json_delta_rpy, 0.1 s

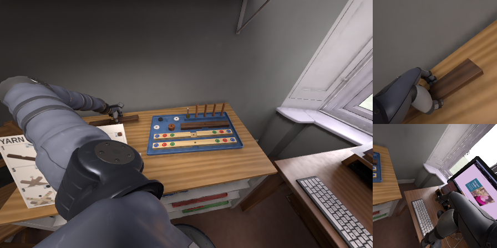R 480 -200 362, 0 0 -100, 100 6 0, 96, tips 15 -12 123, 21 106 124, 4 106 125, -13 107 122, -28 104 102. L 216 826 31, 0 0 -100, -56 -83 0, 38, tips 15 -21 124, 24 -74 125, 7 -74 126, -9 -40 59, -21 -40 54. Base. Head 46 44. Camera 107 60 593, 50 52 -69, 72 -69 0

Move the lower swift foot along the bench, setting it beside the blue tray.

{"left": {"position": {"x": -0.3, "y": 0.4, "z": 6.4}, "grip": 0.24}}
